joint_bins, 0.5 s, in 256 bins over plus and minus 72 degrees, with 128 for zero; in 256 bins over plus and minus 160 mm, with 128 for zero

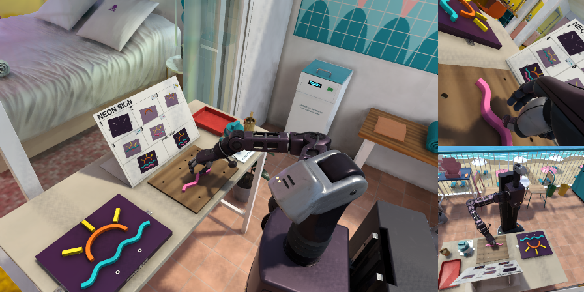R joints 112 105 -123 114 88 -37 -12, 396 -394 54, 15 4 -99, 93 32 16, 18, tips 13 40 102, 18 71 105, 3 71 105, -7 27 56, -16 28 52. Torso joints 631. Base. Camera 139 314 812, 21 -74 -64, -94 -33 8

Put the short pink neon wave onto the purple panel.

122 125 122 125 127 140 126 54 128 128 128 128 128 128 128 128 128 128 128 128 128 128 128 128 128 128 128
